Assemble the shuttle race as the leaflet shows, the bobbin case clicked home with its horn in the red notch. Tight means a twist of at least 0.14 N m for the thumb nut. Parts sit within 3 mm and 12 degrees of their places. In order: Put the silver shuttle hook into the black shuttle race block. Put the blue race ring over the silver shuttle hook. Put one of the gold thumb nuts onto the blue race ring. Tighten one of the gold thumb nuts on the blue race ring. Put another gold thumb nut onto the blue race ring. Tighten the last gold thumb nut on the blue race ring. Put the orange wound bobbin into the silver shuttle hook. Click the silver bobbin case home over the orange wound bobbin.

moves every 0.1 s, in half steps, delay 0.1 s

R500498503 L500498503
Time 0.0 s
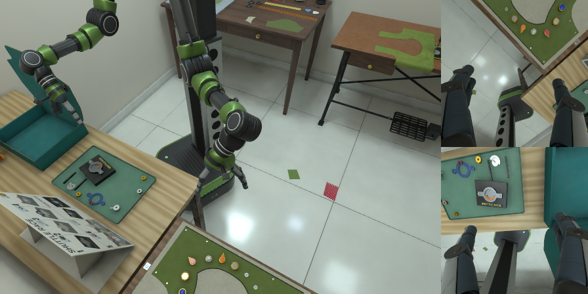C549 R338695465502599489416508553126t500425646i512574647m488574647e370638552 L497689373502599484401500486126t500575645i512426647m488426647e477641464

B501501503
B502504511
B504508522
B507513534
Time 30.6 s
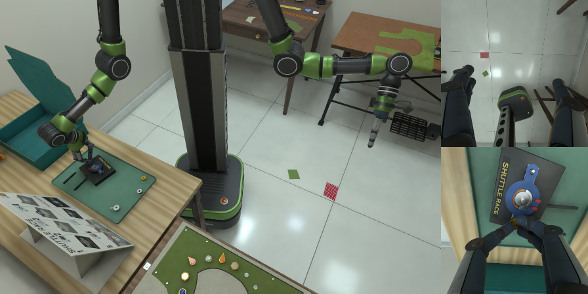C549 R348739445500600500465500406003t500491644i512511647m488511647e395648486 L638689430514599491444500417126t500575645i512426647m488426647e559641476

R499500502499592502500t500519490i500483492m500483492
R497500500499630502500t500520489i500482491m500482491
R497500500500640500500
R497500500500642500500
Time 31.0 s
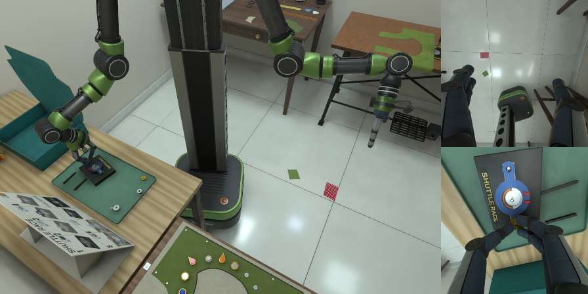C549 R348739445499600500418500443003t500491644i512511647m488511647e393647487 L638689430514599491444500417126t500575645i512426647m488426647e559641476

R496500502500644500500
R496500502499644502500
R497500503499644502500
R497500503499644502500
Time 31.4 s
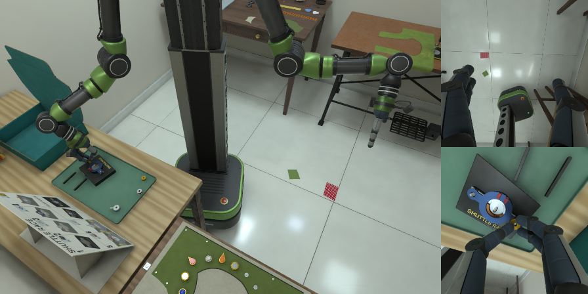C549 R348739445499600501402499522003t500491644i512511647m488511647e396649493 L639689430514599491444500417126t500575645i512426647m488426647e559641476

R497500503499644502500
R497500503499644502500
R496500505499644502500
R498500506499644502500
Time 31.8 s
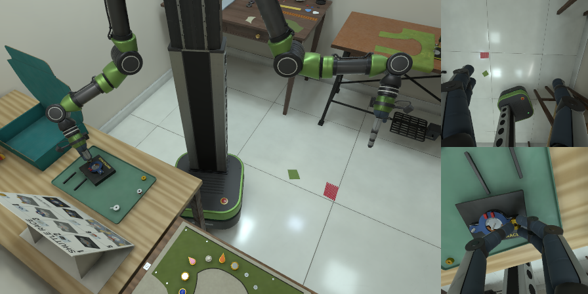C549 R348739445500600501451499587003t500491644i512511647m488511647e408650500 L638689430514599491444500417126t500575645i512426647m488426647e559641476

R498500506499642502500
R499500504499632502500
R501500506502620501500
R501500506502606501500t500519490i500483492m500483492
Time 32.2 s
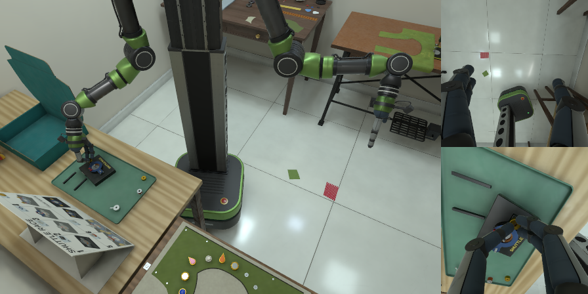C549 R347739445500600500527500596003t500491644i512511647m488511647e417650507 L638689430514599491444500417126t500575645i512426647m488426647e559641476

R501500506502588501500t500510495i500491495m500491495
R501500506499566502500t500496500i500502499m500502499
R501500506500540503500t500490501i500508500m500508500
Rt500489501i500509500m500509500
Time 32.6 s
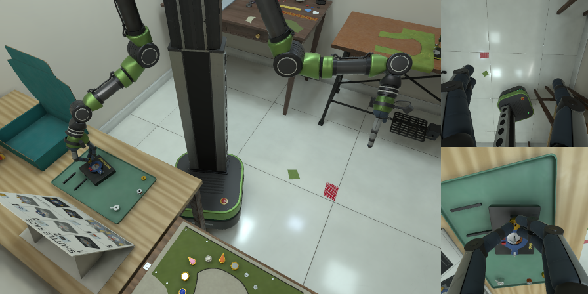C549 R348739445500600500565500576006t500488644i512512646m488512646e420649510 L638689430514599491444500417126t500575645i512426647m488426647e558641476

Rt500489502
Rt500495501i500503500m500503500
R497500500t500499500
R497500500500498500500t500501500
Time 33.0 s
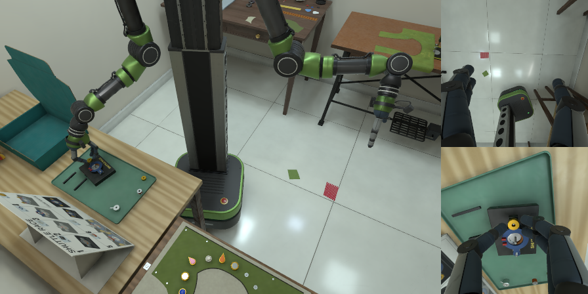C549 R348739446499600500567500575023t500479646i512519646m488519646e420649510 L638689430514599491444500417126t500575645i512426647m488426647e559641476

R499500502500478500500
R499500502501450498500t500501500
R497500503500426497500
R497500500498406499500
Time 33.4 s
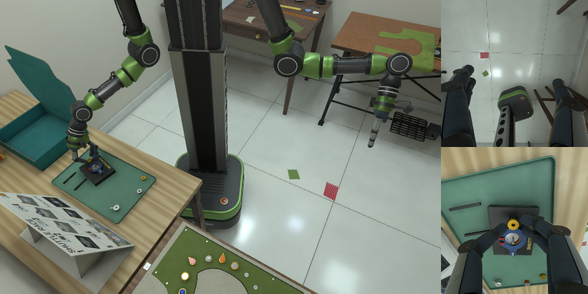C549 R348739446500600501549499587022t500480646i512519646m488519646e419649509 L639689430514599491444500417126t500575645i512426647m488426647e559641476

R497500500498386499500
R496500499497368500500
R494498498497360500500
R496500499498356499500
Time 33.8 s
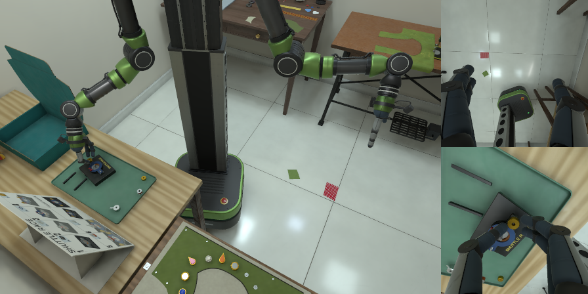C549 R348739445499600501481499598022t500480646i512519646m488519646e413650503 L639689430514599491444500417126t500575645i512426647m488426647e559641476

R497500500498356499500
R497500500501356498500
R497498503501358498500
R497498503501358498500
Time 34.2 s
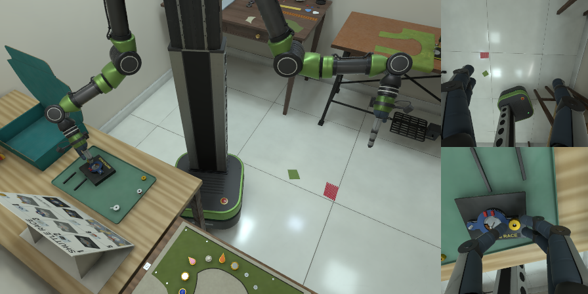C549 R347739445499600500414499551022t500480646i512519646m488519646e400649496 L638689430514599491444500417126t500575645i512426647m488426647e559641476

R497500503501358498500
R499500502501356498500
R499500502503358500500
R500498500503358500500
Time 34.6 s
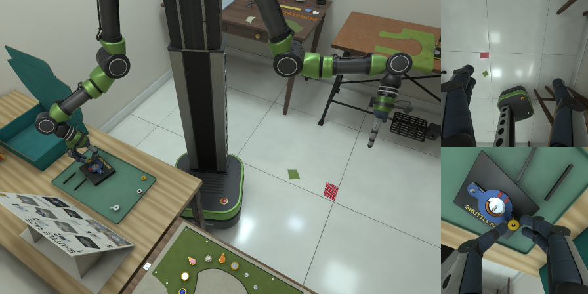C549 R347739445499600499404499471022t500480646i512519646m488519646e393648489 L638689430514599491444500417126t500575645i512426647m488426647e559641476

R500498500503358500500
R500498500501358498500
R500500503501358498500
R500500503501358498500
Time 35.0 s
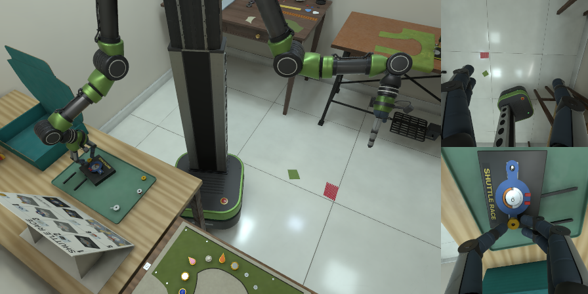C549 R347739445500600500456499410022t500480646i512519646m488519646e394647486 L638689430514599491444500417126t500575645i512426647m488426647e559641476

R499500502502358501500
R500500503502358501500
R500500503500356500500
R500500503500356500500
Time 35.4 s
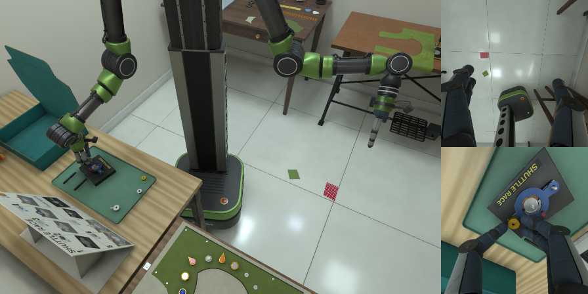C549 R347739445500600500537500407022t500480646i512519646m488519646e402649492 L638689430514599491444500417126t500575645i512426647m488426647e559641476

R499500502500358500500
R497500503500358500500
R497500503500358500500
R499500504499364502500
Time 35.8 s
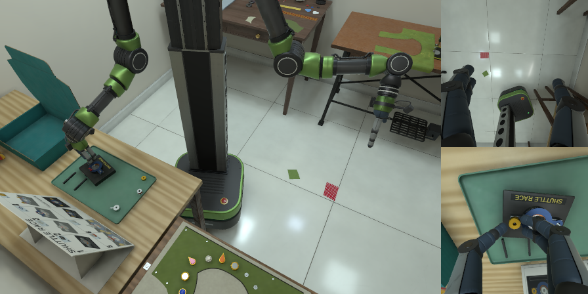C549 R347739445501600501594499465022t500480646i512519646m488519646e410650502 L638689430514599491444500417126t500575645i512426647m488426647e559641476

R500500503497374500500
R500500503497384500500t500503500i500497500m500497500
R499500502497396500500t500505500i500495500m500496500
R496500502499408502500t500505500m500496500
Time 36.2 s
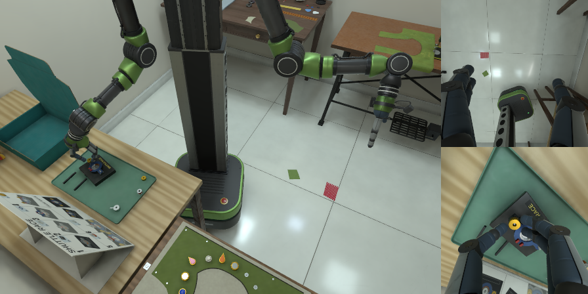C549 R348739445501600501594499535017t500482646i512517647m488517646e417650509 L639689430514599491444500417126t500575645i512426647m488426647e559641476

R494500501499434502500t500505500i500495500m500496500
R496500502499462502500t500505500i500495500m500496500
Rt500505500i500495500m500496500
Rt500505500i500495500m500496500
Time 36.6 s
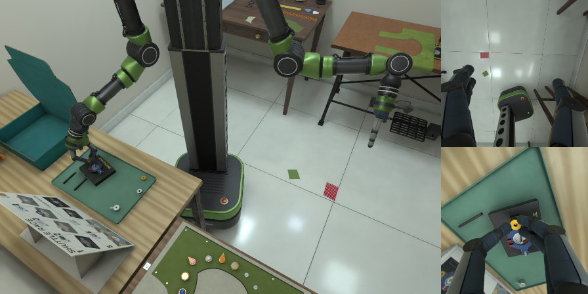C549 R347739445500600500580500560008t500487646i512512647m488513646e419649510 L638689430514599491444500417126t500575645i512426647m488426647e559641476

Rt500500499i500494500m500496501
Rt500506498i500495498m500496499
R499502502500508500500t500506497
R497502500500532500500t500507497i500495497m500497497
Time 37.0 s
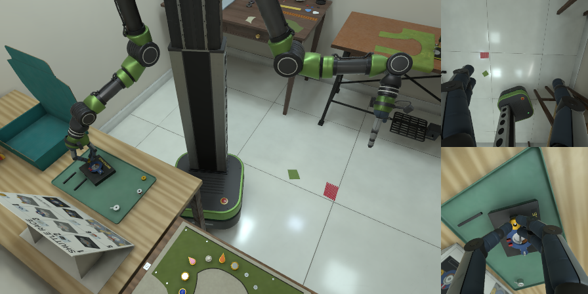C549 R347739445499600500580500560004t500490645i512511647m488511647e419649510 L639689430514599491444500417126t500575645i512426647m488426647e559641476

R497504500501558498500t500506497i500494497m500496497
R499502502500578500500t500506497m500495497
R499502502500596500500t500507498i500493497m500494498
R499502502499614502500t500508497i500492496
